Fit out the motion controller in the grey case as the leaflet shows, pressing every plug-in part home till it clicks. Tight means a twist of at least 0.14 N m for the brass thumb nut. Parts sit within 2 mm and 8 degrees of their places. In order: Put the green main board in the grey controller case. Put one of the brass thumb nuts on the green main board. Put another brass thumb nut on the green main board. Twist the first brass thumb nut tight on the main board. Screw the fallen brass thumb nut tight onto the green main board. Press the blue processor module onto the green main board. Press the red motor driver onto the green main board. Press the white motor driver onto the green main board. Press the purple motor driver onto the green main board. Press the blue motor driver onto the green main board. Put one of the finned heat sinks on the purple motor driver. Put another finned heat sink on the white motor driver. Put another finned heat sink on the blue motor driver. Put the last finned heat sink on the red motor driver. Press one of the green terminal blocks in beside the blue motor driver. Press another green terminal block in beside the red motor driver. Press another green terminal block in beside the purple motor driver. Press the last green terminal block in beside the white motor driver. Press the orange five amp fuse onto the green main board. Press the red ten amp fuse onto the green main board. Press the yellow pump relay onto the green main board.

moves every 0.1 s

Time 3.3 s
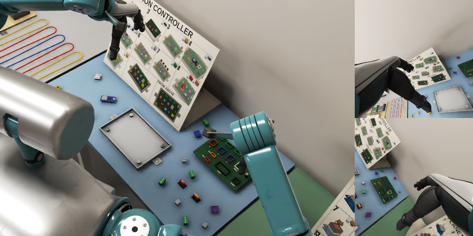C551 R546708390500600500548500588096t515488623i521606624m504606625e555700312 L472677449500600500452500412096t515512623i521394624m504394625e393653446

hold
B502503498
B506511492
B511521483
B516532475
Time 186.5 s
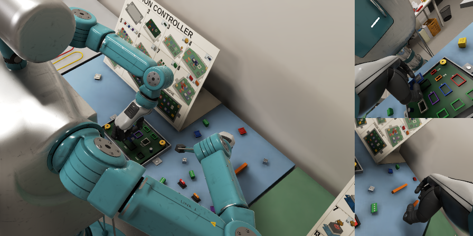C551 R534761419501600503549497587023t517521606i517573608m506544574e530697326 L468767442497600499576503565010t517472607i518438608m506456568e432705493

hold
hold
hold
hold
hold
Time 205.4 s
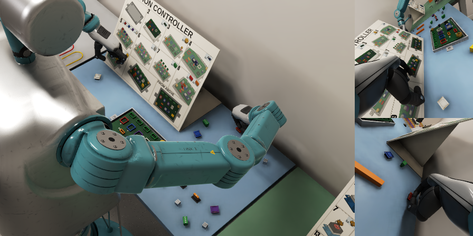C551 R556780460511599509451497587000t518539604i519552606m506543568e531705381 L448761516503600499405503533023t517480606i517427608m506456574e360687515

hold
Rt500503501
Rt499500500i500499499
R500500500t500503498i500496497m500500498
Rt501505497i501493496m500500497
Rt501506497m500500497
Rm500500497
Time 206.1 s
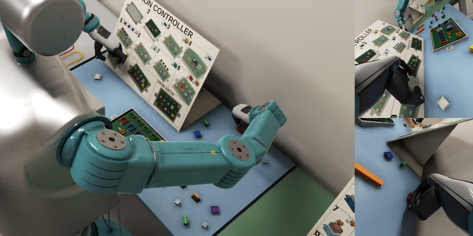C551 R556779460511599509451497587000t518540606i519551608m506544572e531705381 L448761516503600499405503533023t517480606i517427608m506456574e360687515

Rm500500497
hold
R500498500t500501499i500500498m500500501
R500496501500499500500t500493500i499508500m500499503
R499496502501494499500t500488502i498513500m500500505
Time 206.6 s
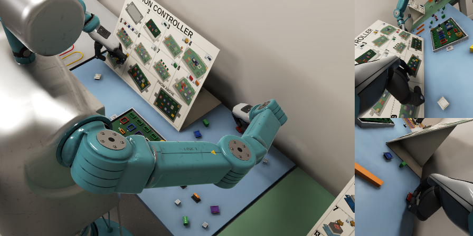C551 R556778460511599510449497586000t518537606i519556607m506543571e531704381 L448761516503600499405503533023t517480606i517427608m506456574e360687515

R497497504502491498500i498512501m500500502
R497499503501493498500t500494500m500500502
R499500501500496499500m500500501
R500500500500498499500
hold
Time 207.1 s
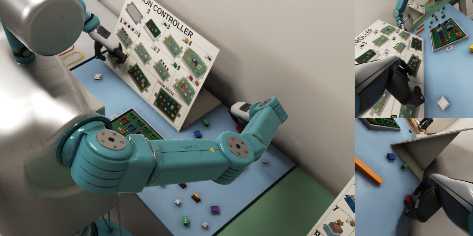C551 R555777462513598512441497581011t517529606i517565608m506543574e530704383 L448761516503600499405503533023t517480606i517427608m506456574e360687515

hold
R500501500t500501500i500499500
R500502500i500499499
R500503500t500503499i500497498m500500499
R500503500t500503500i500497500m500500501
R500503500t500501500i500499500m500501500
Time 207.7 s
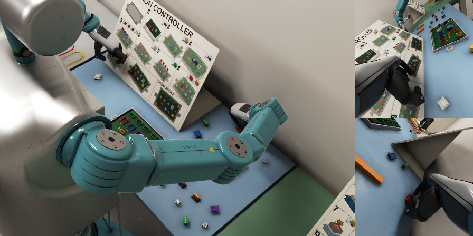C551 R555778461513598512441497581007t518531606i518563607m506543574e530705383 L448761516503600499405503533023t517480606i517427608m506456574e360687515

R500502500t500503499i500497499m500500498
R501502500t500501500i500499500m500500501
R501502500i500499500m500500501
Rt500498501i500501501
R499501500t501500500i500499500
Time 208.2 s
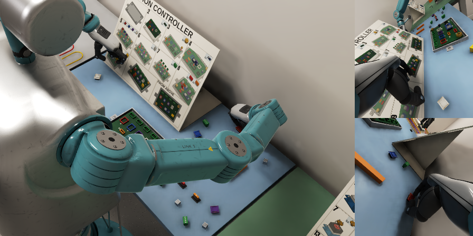C551 R555780461513598512441497581005t518532606i518562607m506543574e529705384 L448761516503600499405503533023t517480606i517427608m506456574e360687515

R500501500t500500501i500500501
R500502500
R500500500
hold
hold
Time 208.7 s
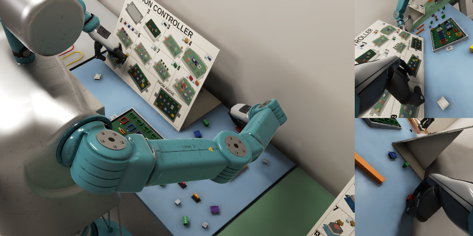C551 R555779461513598512441497581005t518533607i518562608m506543574e529705384 L448761516503600499405503533023t517480606i517427608m506456574e360687515

Rt500499500
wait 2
Rt500501500i500498500
Rt500505500i500495500
hold
Rt500499500i501495500
Rt500501498i500498498
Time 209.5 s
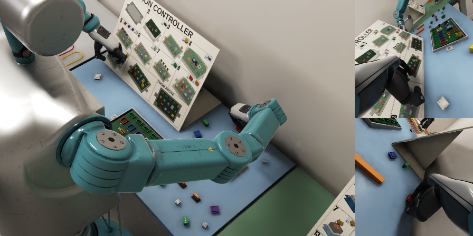C551 R555779462513598512441497581004t518532607i518559609m506543574e530705384 L448761516503600499405503533023t517480606i517427608m506456574e360687515

Rt501505497i501496497m500500497
Rt501508496i501494496
Rm500500497
Rt501508496m500500497
Rm500500497
Rm500500497
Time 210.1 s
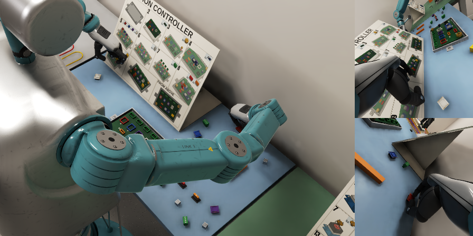C551 R555779461513598512441498581004t518533607i518559608m507544568e529705384 L448761516503600499405503533023t517480606i517427608m506456574e360687515

hold
Rm500500497
hold
Rm500500497
hold
R500498500
R499491500m500501498
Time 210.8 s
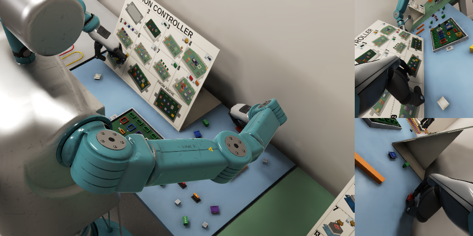C551 R555779461512598512441498581004t518533607i518559608m507544564e530705384 L448761516503600499405503533023t517480606i517427608m506456574e360687515

R497483498500502500500
R489478492500507500500
R479479487500512500500
R469485482500516500500
R462493480500518501500t500503499i500497499
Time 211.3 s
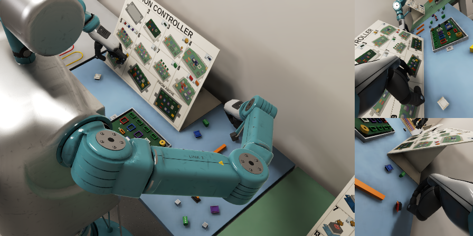C551 R549771458515598510452499588000t519539603i519553605m507545563e537700367 L448761516503600499405503533023t517480606i517427608m506456574e360687515

R458497478501519502500t499494503i499503503m500500503e503499463
R467498483501516502500t499499503i500499503m500499512
R484498492t499501502i500498502
hold
R500500501500500500500t500504500i500498500
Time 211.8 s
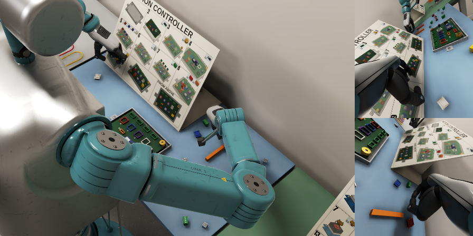C551 R535769450516598507474497597000t517539606i519552608m507543574e538700355 L448761516503600499405503533023t517480606i517427608m506456574e360687515

R500500500t500502500i500499500
Rt501502499i501497498m500500499
Ri501497498m500500497
hold
Rm500500497
Rm500500497
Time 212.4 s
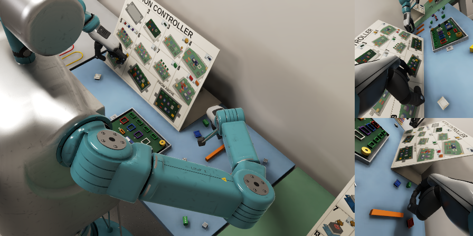C551 R535769450516598507474497597000t518540606i520551608m507544571e537700355 L448761516503600499405503533023t517480606i517427608m506456574e360687515

hold
Rm500500498
R501500500500501500500t500501499
R504501499500505501500t499497500i499504500m500500501
R509502498500512503500t499490502i498512501m500500504
R517503497499522505500t500487500i498515500m499500506
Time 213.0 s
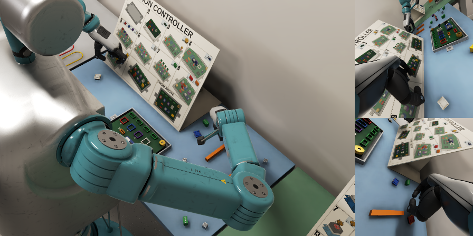C551 R537770449514599505486497599002t517534607i518559608m507544571e537701355 L448761516503600499405503533023t517480606i517427608m506456574e360687515

R524504496499530507500t500490500m500499503
R528506495500535508500m500500502
R528507494502535508500
R522508495502529506500
R515509496502520504500
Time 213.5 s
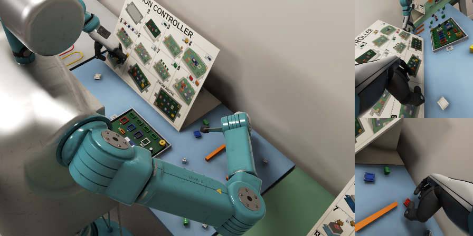C551 R550773446502600502541498591014t517527606i518567607m506543574e534708353 L448761516503600499405503533023t517480606i517427608m506456574e360687515

R508508499501511502500
R503507499
R501506500
R500505500
hold
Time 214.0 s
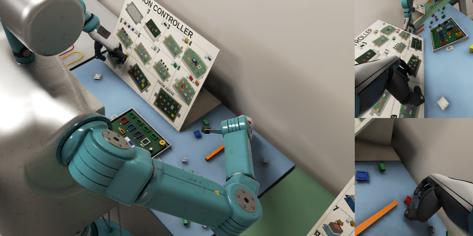C551 R551776446501600502547498588014t517527606i518567607m506543574e532710353 L448761516503600499405503533023t517480606i517427608m506456574e360687515

R500502500
hold
hold
hold
Rt500504500i500496500
R499503500500501500500t500505500i500495500
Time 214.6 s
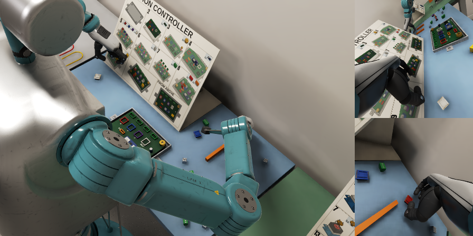C551 R551777446501600502547497588011t517528606i518565608m506543574e532710354 L448761516503600499405503533023t517480606i517427608m506456574e360687515

R499505500
R499506500500501500500
R500505500t500498500
R500503500t500500499i500497499m500500499
R500502500t500501500i500500501m499500500
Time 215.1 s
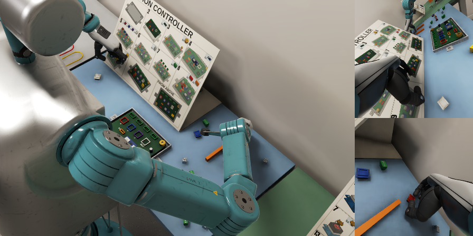C551 R551779446501600502548498588007t517531606i518561607m506543574e531712354 L448761516503600499405503533023t517480606i517427608m506456574e360687515

Rt500502499i500498499
R500501500t500501500i500501500m500500501
R500501500
R500502500t500500501
hold
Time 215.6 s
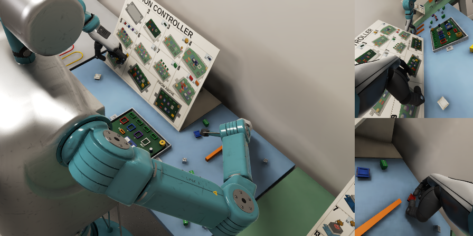C551 R551780446501600502548497588005t517532606i518562607m506543574e531712354 L448761516503600499405503533023t517480606i517427608m506456574e360687515

R500501500
R500500500
hold
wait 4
Rt500503500i500497500
Rt500505500i500496500
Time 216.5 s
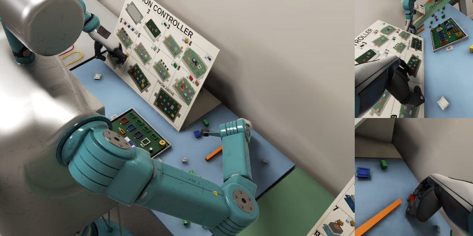C551 R551780446501600502548498588005t517533606i518562608m506543574e531712354 L448761516503600499405503533023t517480606i517427608m506456574e360687515

R500501500i500495500
Rt500499500i500499500
Rt501502498i501497498m500500499
Rt501505496i501494496m500500497
Rt501507496
